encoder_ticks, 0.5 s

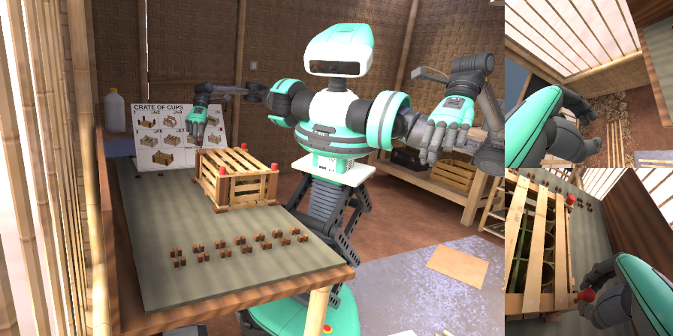R joints 96 121 -84 127 114 -61 -34, 330 -407 180, 2 1 -100, 81 58 2, 12, tips 15 34 123, 24 62 125, 6 62 125, -10 43 56, -22 42 51. L joints -4 79 53 120 86 -98 21, 388 407 333, 0 0 -100, -100 1 0, 25, tips 15 -27 125, 23 -67 125, 7 -66 126, -10 -40 66, -21 -39 59. Torso joints 241. Base. Camera 1166 537 512, -74 -59 -32, -64 76 8
3140,3423,1096,3491,3342,1354,1661,12,15,34,123,24,62,125,6,62,125,-10,43,56,-22,42,51,2008,2943,2649,3417,3023,936,2285,25,15,-27,125,23,-67,125,7,-66,126,-10,-40,66,-21,-39,59,241,0,0,2048

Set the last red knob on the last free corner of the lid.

3139,3423,1094,3488,3344,1356,1659,0,16,49,118,22,54,122,6,53,121,-11,43,55,-22,41,51,2008,2943,2649,3417,3023,936,2285,24,15,-27,125,23,-67,125,7,-66,126,-10,-40,66,-21,-39,59,241,0,0,2048
